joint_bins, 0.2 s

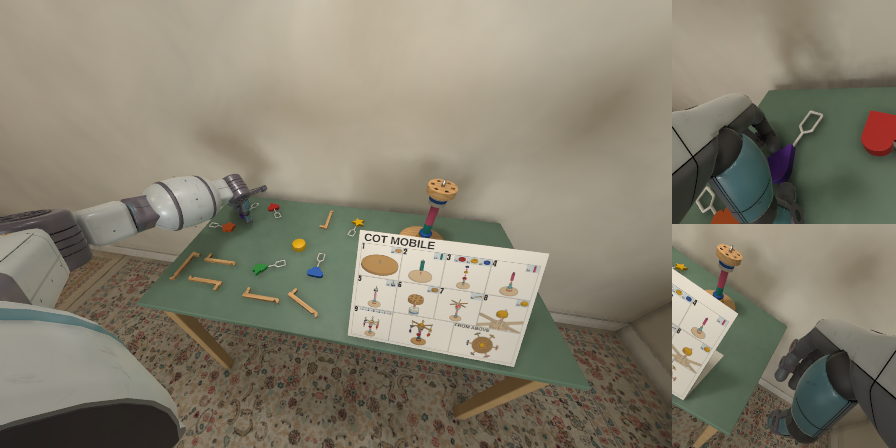R joints 73 84 -28 120 86 -70 12, 617 -409 362, 0 0 -100, 92 39 0, 38, tips 21 29 153, 34 87 154, 9 87 154. L joints 58 71 -43 79 35 -65 85, 678 778 -1, 2 3 -100, -37 -93 -4, 27, tips 24 -25 133, 25 -91 135, 8 -54 93. Torso joints 408. Base. Head 30 42. Camera 217 41 646, 64 37 -67, 50 -87 0

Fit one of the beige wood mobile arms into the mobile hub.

128 128 128 128 128 128 128 82 128 128 128 128 128 128 128 128 128 128 128 128 128 128 128 128 31 128 122 128 129 133 128 128 128 128 128 128 128 128 128 128
